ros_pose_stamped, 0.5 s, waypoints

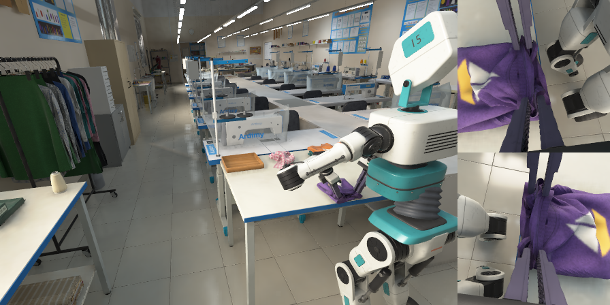R 244 20 43, 10 32 -94, 99 -12 7, 12. L 252 143 41, 0 -49 -87, -99 12 -6, 13. Base. Camera -638 995 743, 89 -28 -37, -31 -95 -5
right_pose: {position: {x: 0.2439, y: 0.0195, z: 0.0427}, orientation: {x: -0.735, y: -0.657, z: -0.146, w: 0.084}}
right_gripper: {position: 0.0122}
left_pose: {position: {x: 0.2520, y: 0.1427, z: 0.0413}, orientation: {x: 0.637, y: -0.728, z: 0.191, w: 0.170}}
left_gripper: {position: 0.0135}
base: {forward: 0.0000, left: 0.0000, turn_left: 0.000}

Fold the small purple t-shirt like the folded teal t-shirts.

right_pose: {position: {x: 0.2317, y: 0.0214, z: 0.0443}, orientation: {x: -0.741, y: -0.651, z: -0.112, w: 0.120}}
right_gripper: {position: 0.0181}
left_pose: {position: {x: 0.2394, y: 0.1438, z: 0.0435}, orientation: {x: 0.646, y: -0.719, z: 0.154, w: 0.204}}
left_gripper: {position: 0.0219}
base: {forward: 0.0001, left: 0.0000, turn_left: 0.000}
